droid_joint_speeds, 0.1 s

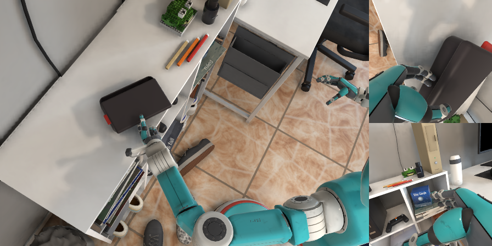R joints 26 53 -14 117 -92 41 -133, 372 -102 69, 3 92 -38, 100 0 8, 63, tips 10 -8 81, 14 69 82, 3 70 83, -8 70 80, -19 69 68. L joints 32 93 -40 83 -68 19 -19, 403 447 49, 100 6 7, -7 0 100, 35, tips 10 -8 82, 16 -53 83, 4 -52 82, -6 -26 41, -14 -26 37. Torso joints 296. Camera 72 533 917, 32 -21 -92, -26 -96 13

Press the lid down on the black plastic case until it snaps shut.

[0.00, 0.00, 0.00, 0.00, 0.00, 0.00, 0.00, 0.00, 0.000, 0.000, 0.000, 0.000, 0.000, 0.000, 0.000, 0.000, 0.000, 0.000, 0.000, 0.000, 0.000, 0.000, 0.000, -0.03, 0.15, -0.13, 0.12, 0.21, -0.14, -0.08, 0.45, 0.000, 0.000, 0.000, 0.000, 0.000, 0.000, 0.000, 0.000, 0.000, 0.001, 0.007, 0.009, 0.000, 0.000, 0.000, 0.000]
